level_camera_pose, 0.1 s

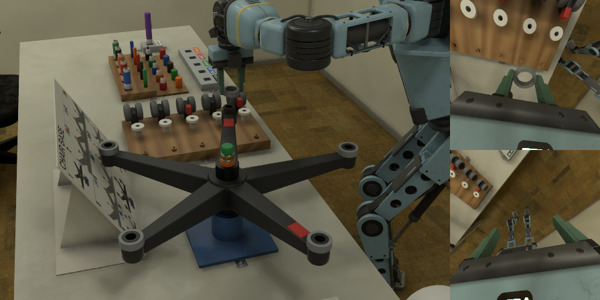R 222 349 1790, 0 100 0, 24 0 97, 110. L 14 645 1394, 1 100 0, 96 -1 29, 43. Base. Camera 803, 0 52 86, 100 0 0
R556587697500600500524500597110 L504661598501600500596499529043 B500500500

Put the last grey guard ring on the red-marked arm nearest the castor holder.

L501655588501600500596499529038
